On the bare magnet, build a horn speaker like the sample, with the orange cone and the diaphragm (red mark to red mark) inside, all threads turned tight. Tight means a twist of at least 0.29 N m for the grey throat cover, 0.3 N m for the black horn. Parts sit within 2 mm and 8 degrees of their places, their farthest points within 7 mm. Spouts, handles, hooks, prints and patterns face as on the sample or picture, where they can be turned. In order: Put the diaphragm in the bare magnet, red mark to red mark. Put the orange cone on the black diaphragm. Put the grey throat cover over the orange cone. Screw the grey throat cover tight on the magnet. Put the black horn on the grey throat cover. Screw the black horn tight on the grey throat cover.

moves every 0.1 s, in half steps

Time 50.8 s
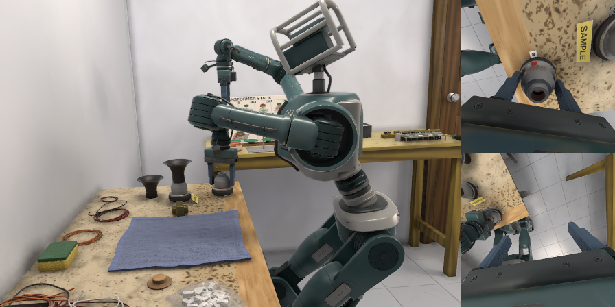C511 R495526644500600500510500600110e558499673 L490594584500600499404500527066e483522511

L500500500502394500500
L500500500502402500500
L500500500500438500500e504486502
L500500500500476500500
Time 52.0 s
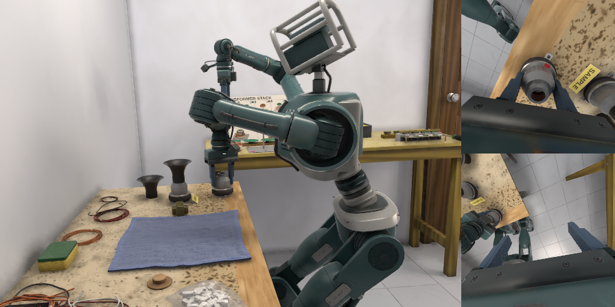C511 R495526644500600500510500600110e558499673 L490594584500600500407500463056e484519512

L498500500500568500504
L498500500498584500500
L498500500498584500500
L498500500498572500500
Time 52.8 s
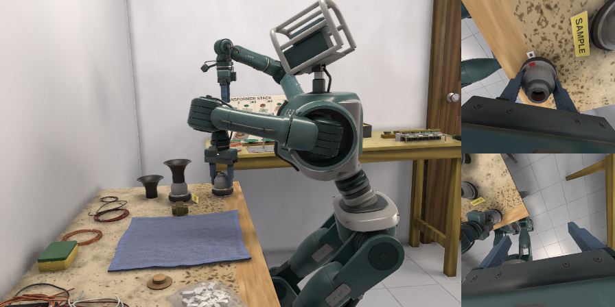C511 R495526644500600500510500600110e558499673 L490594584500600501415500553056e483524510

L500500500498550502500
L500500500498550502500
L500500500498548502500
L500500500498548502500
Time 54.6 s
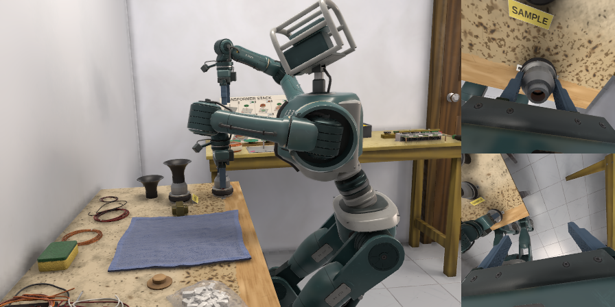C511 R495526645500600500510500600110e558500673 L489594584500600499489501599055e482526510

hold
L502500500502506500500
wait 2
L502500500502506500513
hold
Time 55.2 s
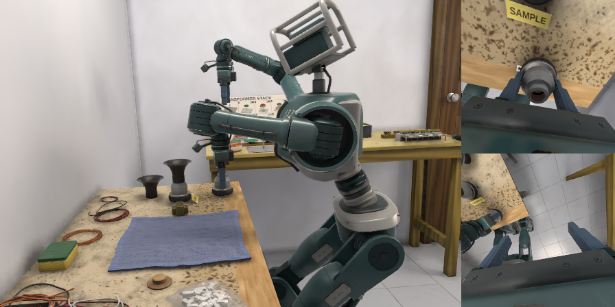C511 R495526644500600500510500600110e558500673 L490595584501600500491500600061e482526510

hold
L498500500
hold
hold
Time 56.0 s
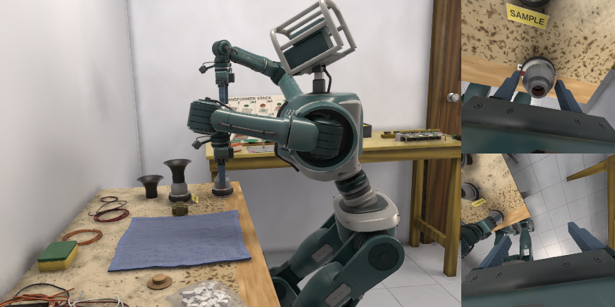C511 R493527643500600500510501600110e556500673 L490592584500600500493500600068e482525510

R450536457500498500500e449498487 L500424498
R436544444 L495406490
R430548438500498500500 L490398483
R425550435500496500500 L483398469498500500500
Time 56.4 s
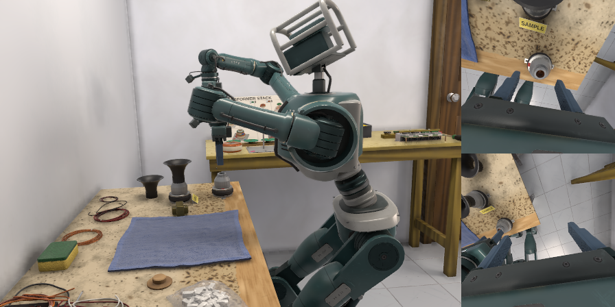C511 R478537631500600500508500600110e544498669 L488570581500600501493500600068e484516507

R425552435498496500500 L476406456
R425550435e431490450 L466422439
R428550437498498502500e431494446 L459438426
R425550435500496502500e428502443 L452456414
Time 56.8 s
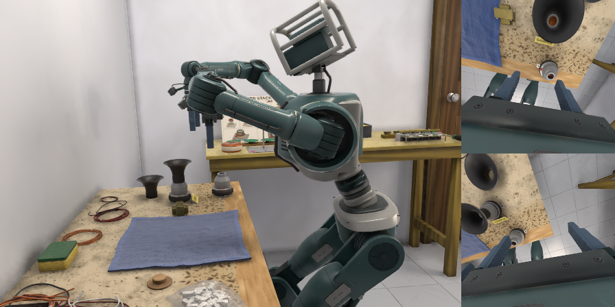C511 R462548617500600500506500600110e528496658 L480555568500600500493500600068e485510496

R425550435500496500500e426510439 L449472408
R426550437e427516435 L447488407
R426550437498498500500e431522432 L447496405
R426552437498496502500 L447500405
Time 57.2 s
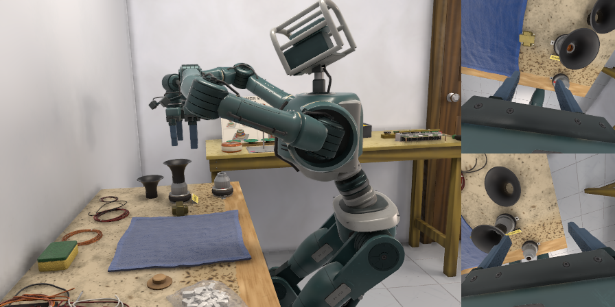C511 R448558606501600500504500600110e512500645 L470552550500600500493500600068e486511478

R428552437500496502500 L447500407
R428556439 L450500414
R430558442500498500500 L456500422e517506450
R437560450 L469500445
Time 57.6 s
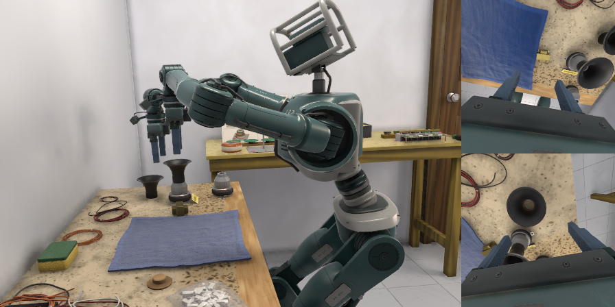C511 R432571592501600500501500600110e499509628 L459552530501600500493500600068e489514465

R448558457 L481500466
R465546473 L491500485
R483530488
R494514497
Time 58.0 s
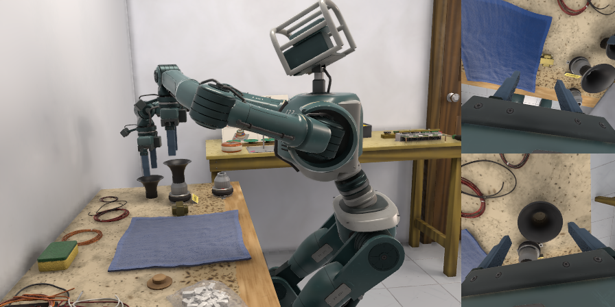C511 R426580587501600500501500600110e494518618 L457552527501600500493500600068e490514462

hold
hold
hold
hold
R496506504500498500500
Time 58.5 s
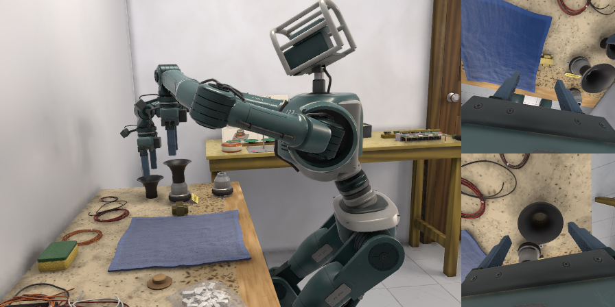C511 R425580587500600500501500600110e494519618 L457552528501600500493500600068e490514463

R493516509
R493534509
R497544506
R498538504
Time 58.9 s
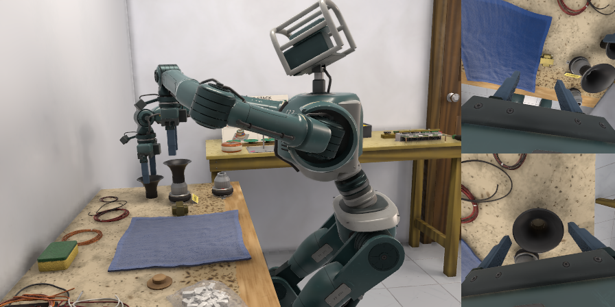C511 R424587588500600500500500600110e493522618 L457552528501600500493500600068e490514463

R500526502
R500512500
R500504500
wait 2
R500500498500500500480
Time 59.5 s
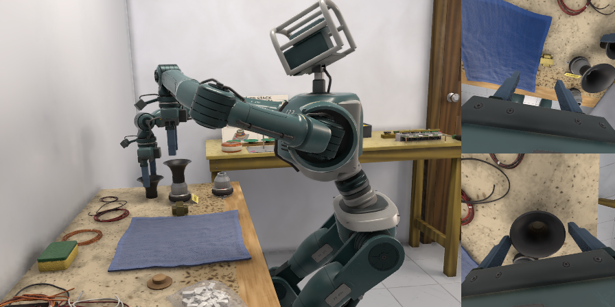C511 R424589588500600500500500600110e492524618 L457552528501600500493500600068e490514463

hold
hold
R500502500
hold
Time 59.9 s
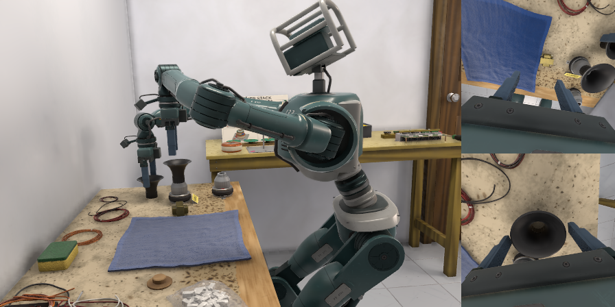C511 R424589588500600500500500600110e492524618 L457552528501600500493500600068e490514463

hold
hold
hold
hold
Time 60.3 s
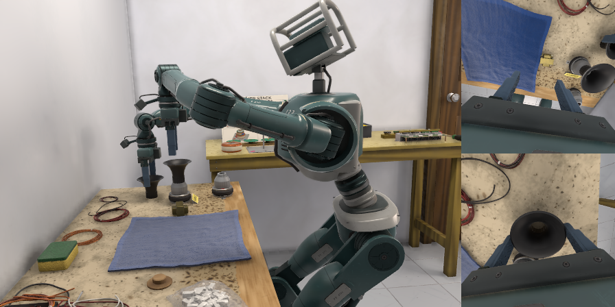C511 R424589588500600500500500600094e492524618 L457552528501600500493500600068e490514463

R500488500
R500472500
R500446500498498500500
R502426502498494500500e508460495
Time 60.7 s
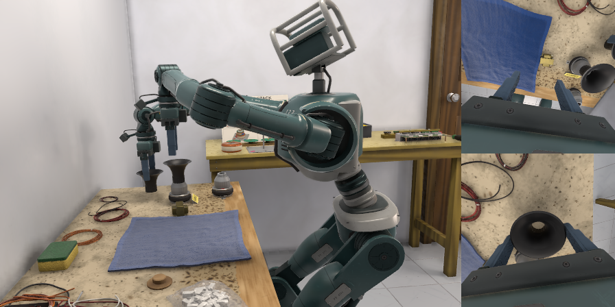C511 R424582588500600500499500600094e493522618 L457552528501600500493500600068e490514463

R509410505500482500500
R521404508500472500500
R548418517500466500500
R573438527500464500500
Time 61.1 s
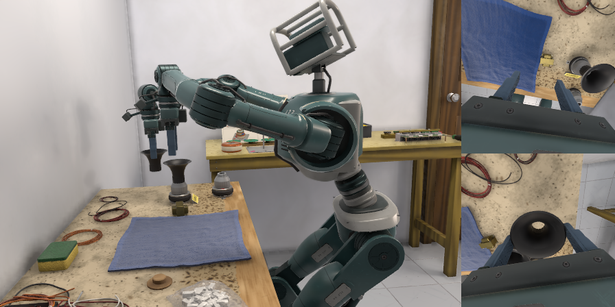C511 R431564591500600500479500598094e497510622 L457552528501600500493500600068e490514463

R591464531500464500500
R599488531500464500500
R603502524500464500500e556472583
R606504514500464498500e555478569
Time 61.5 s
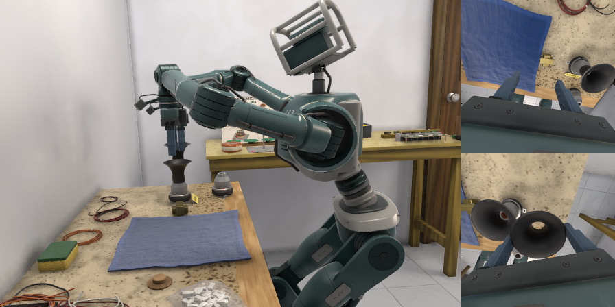C511 R449561596499600500457500590094e509502641 L457552528501600500493500600068e490514463

R608504500500464498500e548486558
R607506488500464500500e540490544
R602506474500464500500e531490529
R599508466500468498500e522490516
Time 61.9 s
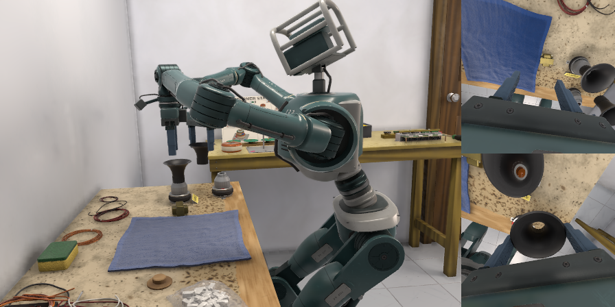C511 R474562592499600500433499574094e518499651 L457552528501600500493500600068e490514463

R589512465500478498500e515490509
R579516468500488498500e510492501
R554518479
R529518487
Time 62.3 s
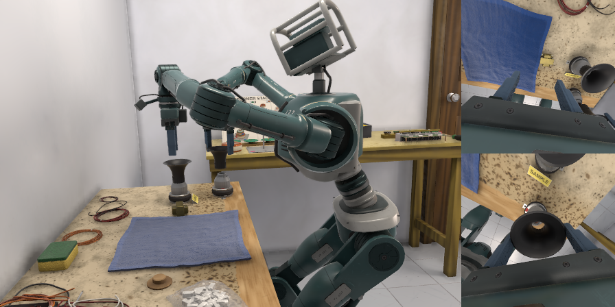C511 R487565586500600500427500568094e521497652 L457552528501600500493500600068e490514463

R510512495
R502504498
hold
hold
R500502498
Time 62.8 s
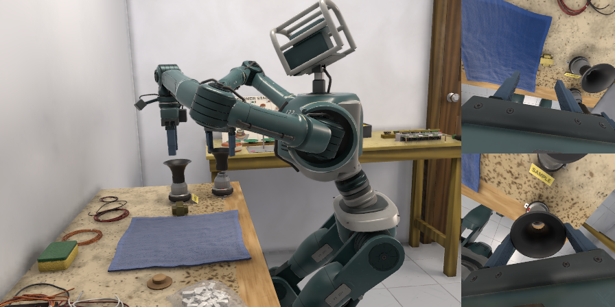C511 R488566585501600500427500568094e520497652 L457552528501600500493500600068e490514463

R500506496
R500508496
R500510496
R500510496
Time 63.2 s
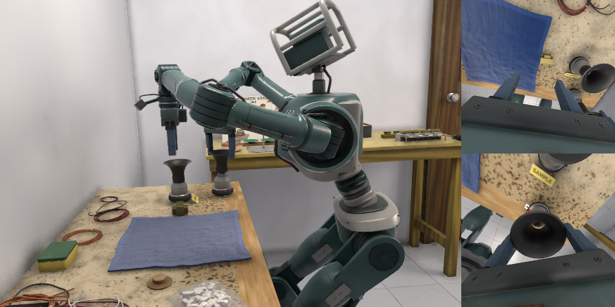C511 R488568585501600500427500568094e519498651 L457552528501600500493500600068e490514463

R500510498
R500512500
R500512500
R500510500
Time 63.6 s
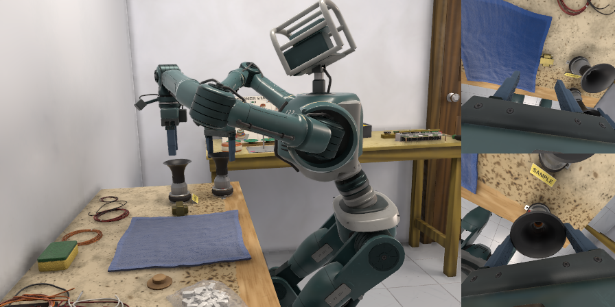C511 R488571584500600500427500568094e518499651 L457552528501600500493500600068e490514463

R500510500
R500508500
R500500500
hold
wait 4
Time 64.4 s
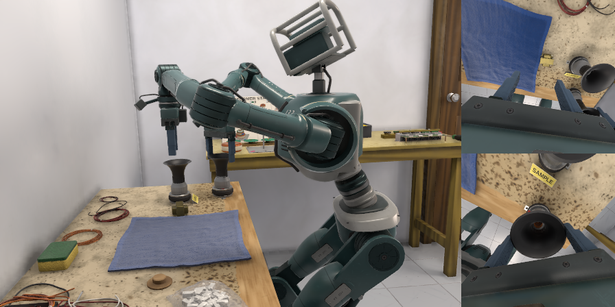C511 R488571584500600500427500568094e518499651 L457552528501600500493500600068e490514463

R502500502500546500500
R502500502500590500500e513476491
R502500500502610500500
R502500500502612500500
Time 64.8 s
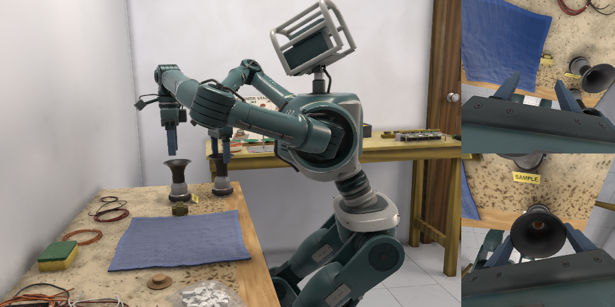C511 R488571584500600500460500592094e520495650 L457552528501600500493500600068e490514463

R502500502502614500500e514468481
R502502502502614498500
R504502502502612498500e517462472
R504502500502612498500
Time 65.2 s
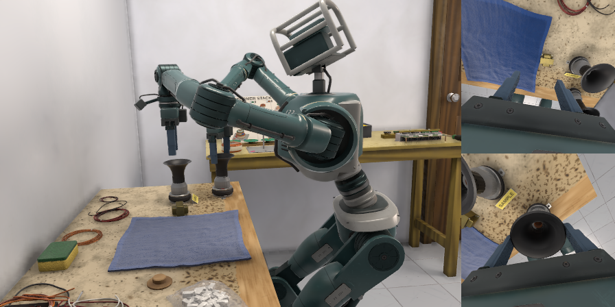C511 R488571585500600499549501587094e523489646 L457552528501600500493500600068e490514463

R504502500504612498500e510478479
R504502502504614498500e501496492
R504502502504612498500e498500496
R504502500502612496500e496500496
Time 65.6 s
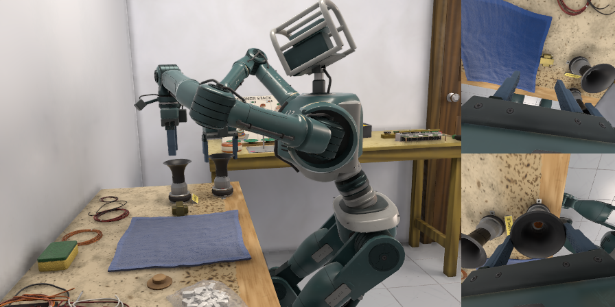C511 R488571585499600500597501524094e525486644 L457552528501600500493500600068e490514463

R504502500502612496500e496500496
R504502500502612496500e498500498
R504502500500612496500e496502500
R504502500500612496500e494506505
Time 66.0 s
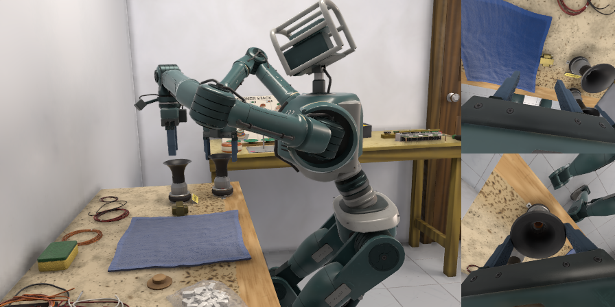C511 R488571585499600500584501446094e525486643 L457552528501600500493500600068e490514463

R504502500500612496500e498502500
R504502500500614498500e500502500
R504502500500614498500e496506504
R502502500500612498500e498502500
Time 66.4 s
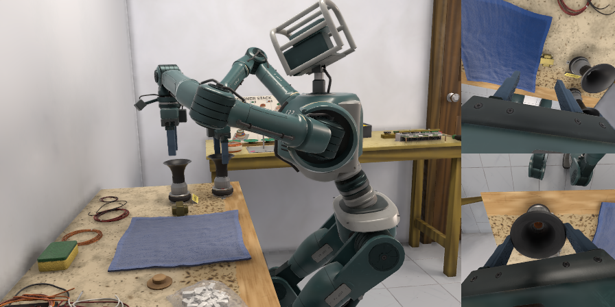C511 R488571585499600501517501402094e524486643 L457552528501600500493500600068e490514463

R502502500500612498500e500498498
R502502500500612500500e498502502
R502502500500612500500e496506504
R502502500502612500500e500500498
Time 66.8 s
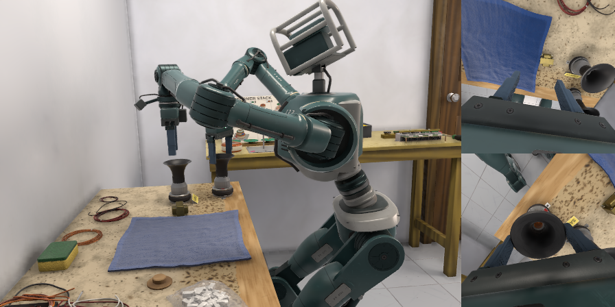C511 R488571585500600500441500420094e524486643 L457552528501600500493500600068e490514463

R502502500502614500500e502498496
R502502500502612498500
R504502500502612498500
R504502500502604498500
